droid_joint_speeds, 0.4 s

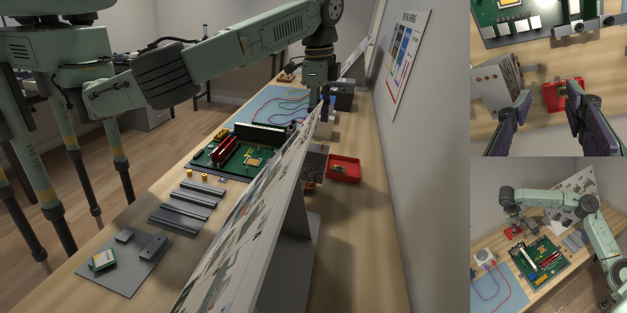R joints 24 108 -78 79 -79 100 -111, 789 175 161, 12 2 -99, 19 98 4, 44. Torso joints 618. Base. Camera 824 -479 410, -32 80 -51, 93 37 1

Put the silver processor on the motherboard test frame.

[0.57, -0.06, 0.27, 0.90, 0.19, 0.03, 0.55, 0.63, 0.002, 0.000, 0.000, 0.000]
